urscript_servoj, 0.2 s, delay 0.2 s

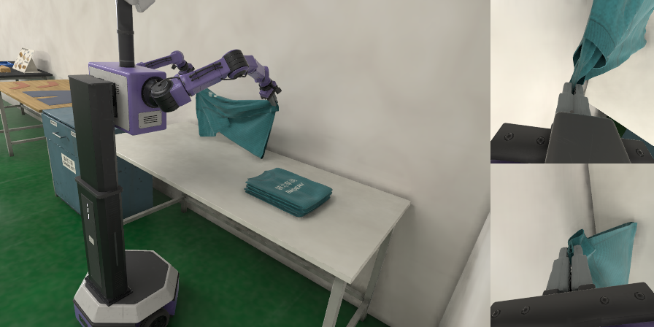R joints 127 33 40 74 -66 -44 -42, 741 -284 363, 68 0 -73, -73 0 -68, 7. L joints 81 48 119 68 -94 -79 -51, 742 377 367, 68 0 -73, -73 0 -68, 4. Torso joints 829. Base. Camera -669 -1258 696, 72 58 -38, 65 -75 9
servoj([2.2201, 0.5777, 0.7020, 1.2944, -1.1468, -0.7721, -0.7249]) # right
rq_move(235) # right
servoj([1.4141, 0.8323, 2.0683, 1.1917, -1.6478, -1.3708, -0.8820]) # left
rq_move(244) # left
set_torso([0.829])
set_base([0.000, 0.000, 0.0000])

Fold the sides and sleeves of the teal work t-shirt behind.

servoj([2.2570, 0.6437, 0.6200, 1.5022, -1.2881, -0.7232, -0.5748]) # right
servoj([1.2882, 0.9733, 2.0596, 1.4065, -1.6417, -1.3574, -0.7913]) # left
rq_move(245) # left
set_torso([0.831])
set_base([0.000, 0.000, 0.0004])
